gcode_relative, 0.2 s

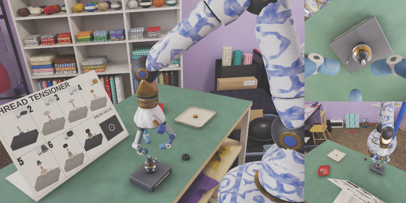R 434 53 108, -1 0 -100, 96 29 -1, 44, tips 0 -30 133, 26 15 132, -25 15 133. Base. Camera 125 623 565, 42 -81 -42, -90 -43 -7

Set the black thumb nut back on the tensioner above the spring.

G91 G1 X-10.3 Y-18.4 Z0.9 A0.3 B0.4 C13.8 S43.9
